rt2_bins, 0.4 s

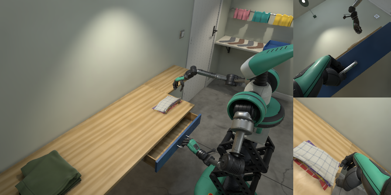R 619 -126 976, -1 8 -100, 100 5 -1, 36, tips 15 21 124, 21 72 125, 4 73 125, -12 73 121, -28 75 109. L 347 208 772, 80 -19 -57, -55 15 -82, 0, tips 17 -43 123, 23 -55 126, 5 -49 123, -13 -49 122, -28 -52 109. Base. Camera -80 1282 1924, 49 -67 -56, -80 -60 1

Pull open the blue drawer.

0 128 128 128 128 128 128 158 128 128 128 128 128 128 128 128 128 128 128 128 128 128 128 110 128 129 128 128 128 255 128 128 128 128 128 128 128 128 128 128 128 128 128 128 128 128 128 128
